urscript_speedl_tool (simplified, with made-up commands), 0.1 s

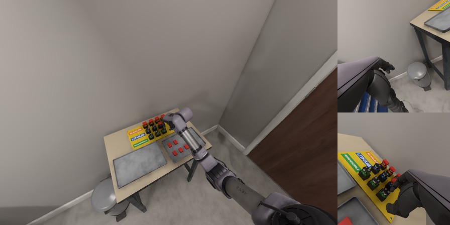R -7 642 506, -3 100 4, -70 -5 71, 17, tips 15 24 124, 22 69 126, 5 43 74, -11 40 66, -27 38 59. L -394 663 -90, 0 100 0, 66 0 -75, 96, tips 15 12 123, 26 -105 124, 5 -106 125, -16 -106 122, -40 -102 103. Base. Head -41 45. Camera 722, 0 70 71, 100 0 0

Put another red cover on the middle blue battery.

right: speedl(in_tool([0.012, -0.166, 0.015, 0.04, 0.02, -1.08]), a=5)
right: rq_move(210)
right: set_thumb([0.000, 0.000, 0.000])
right: set_index([0.000, 0.000, 0.000])
right: set_middle([0.000, 0.000, 0.000])
right: set_ring([0.000, 0.000, 0.000])
right: set_little([0.000, 0.000, 0.000])
left: speedl(in_tool([0.000, 0.000, 0.000, 0.00, 0.00, 0.00]), a=5)
left: rq_move(0)
left: set_thumb([0.000, 0.000, 0.000])
left: set_index([0.000, 0.000, 0.000])
left: set_middle([0.000, 0.000, 0.000])
left: set_ring([0.000, 0.000, 0.000])
left: set_little([0.000, 0.000, 0.000])
set_base([0.000, 0.000, 0.00])
set_head([0.00, 0.00])
